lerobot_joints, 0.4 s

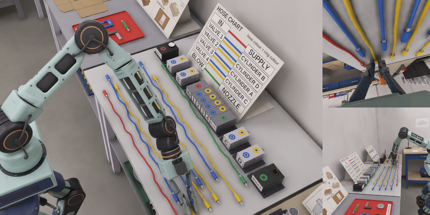R joints -15 55 -42 111 -43 17 -60, 464 -343 23, 2 -71 -70, 100 2 0, 12. Torso joints 377. Base. Camera 149 -757 1121, 29 58 -76, 90 -44 0
{"j1.pos": -15.0, "j2.pos": 54.7, "j3.pos": -41.9, "j4.pos": 111.1, "j5.pos": -43.2, "j6.pos": 16.8, "j7.pos": -59.8, "grip.pos": 9, "t1.pos": 376.7, "forward.pos": 0.0, "left.pos": 0.0, "turn_left.pos": 0.0}

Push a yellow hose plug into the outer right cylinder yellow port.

{"j1.pos": -7.0, "j2.pos": 44.7, "j3.pos": -35.0, "j4.pos": 109.8, "j5.pos": -39.0, "j6.pos": 21.5, "j7.pos": -64.8, "grip.pos": 0, "t1.pos": 376.6, "forward.pos": 0.0, "left.pos": 0.0, "turn_left.pos": 0.0}
